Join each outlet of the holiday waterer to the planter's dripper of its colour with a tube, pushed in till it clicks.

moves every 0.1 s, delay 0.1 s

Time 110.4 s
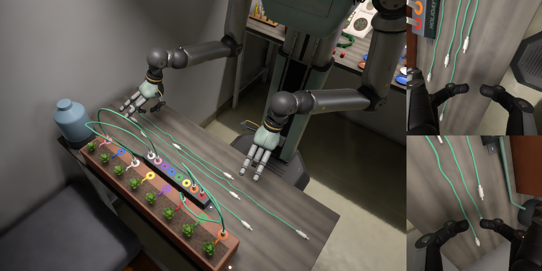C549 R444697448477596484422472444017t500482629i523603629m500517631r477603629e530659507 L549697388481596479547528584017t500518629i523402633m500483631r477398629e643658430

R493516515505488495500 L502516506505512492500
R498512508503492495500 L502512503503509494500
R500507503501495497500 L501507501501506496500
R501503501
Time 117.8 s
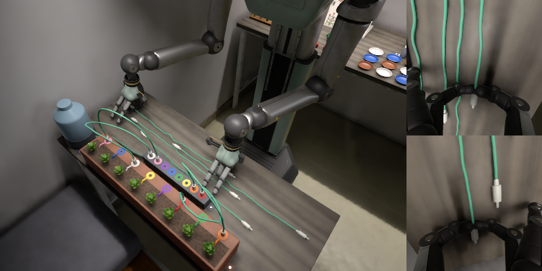C549 R426715466490599490430486430000t500490626i523596634m500506629r477596634e511658514 L523714386492599490561513578000t500511626i523404634m500494629r477404635e604658440

R502499501i500493505r500493505 L501500500t500483489i500507504m500528476r500507505
R502496500 L501497500i500507504r500504503
R502491499i500495503m500471476r500494503 L500491501i500507504r500504502
R503485498 L499485503t500483489i500507504m500529475r500502501
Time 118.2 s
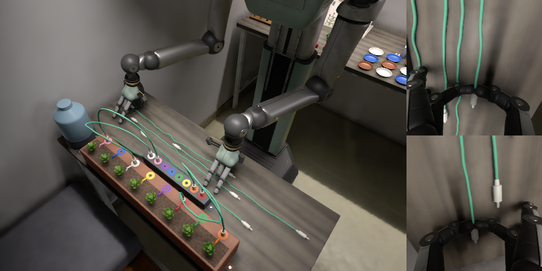C549 R427714466491599490430487430000t500490626i523588640m500506629r477589640e512658515 L523714386492599490561513578000t500510626i523413640m500494629r477411640e604658439

R504484498 L499484503
R504486498t500518488i500498501m500471475r500495502 L499486503t500482489i500505502r500503502
R503490499i500498501m500471474r500494503 L499490502
L499495501t500482488i500503501
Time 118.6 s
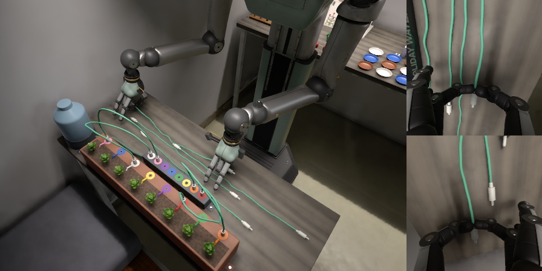C549 R428708465490599490430486430000t500490627i523585642m500506630r477583643e512658515 L522708387492599490561513578000t500510627i523420644m500494630r477414642e604658439

Rt500517489i500498501m500473477 Lr500501500
Rt500517488m500472477
R501499500t500518487m500472475
Lm500530473r500502501
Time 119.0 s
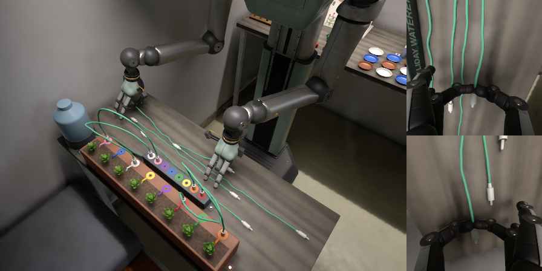C549 R428707465490599490430486430000t500490628i523583643m500506630r477579645e512658515 L521707387492599490561513578000t500510627i523422645m500493630r477416643e604658439

Rt500519486i500498501m500470474 Li500487493r500487491
Li500480488r500482487
Li500481488
Li500484488r500488491
